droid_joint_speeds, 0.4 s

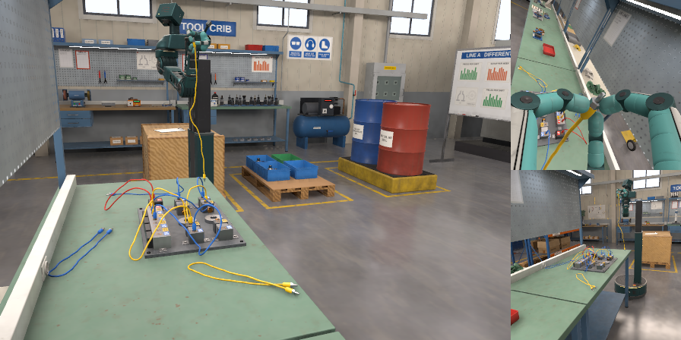R joints -97 63 104 0 -84 95, 96 639 1541, 54 83 -15, 84 -55 1, 11, tips 0 -17 135, 11 7 135, -10 6 135. Torso joints 816. Base. Camera 576 2410 1414, -40 -88 -24, -91 41 2

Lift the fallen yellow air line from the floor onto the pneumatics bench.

[0.07, 0.30, -1.19, 0.09, 0.87, -0.03, 1.00, 0.000, 0.000, 0.000, 0.000, 0.000, 0.002, 0.000, 0.000, 0.002, 0.000, 0.000, 0.000, 0.000]
